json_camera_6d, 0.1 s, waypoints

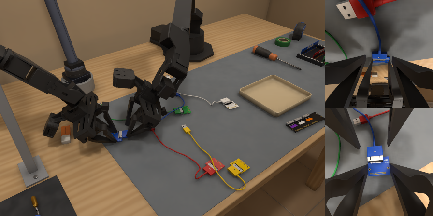R -130 71 708, 54 61 59, 14 62 -77, 34. L -88 51 708, -59 70 41, 16 59 -79, 43. Camera 498, -1 -79 -61
{"right": {"position": [-0.130, 0.071, 0.708], "rotation": [0.832, -0.494, -0.251, 0.138, 0.624, -0.769], "gripper": 0.034}, "left": {"position": [-0.088, 0.051, 0.708], "rotation": [0.794, 0.396, 0.461, 0.162, 0.592, -0.789], "gripper": 0.043}}

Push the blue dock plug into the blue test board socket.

{"right": {"position": [-0.130, 0.071, 0.708], "rotation": [0.832, -0.493, -0.253, 0.135, 0.623, -0.771], "gripper": 0.024}, "left": {"position": [-0.074, 0.034, 0.697], "rotation": [0.793, 0.399, 0.460, 0.162, 0.590, -0.791], "gripper": 0.043}}
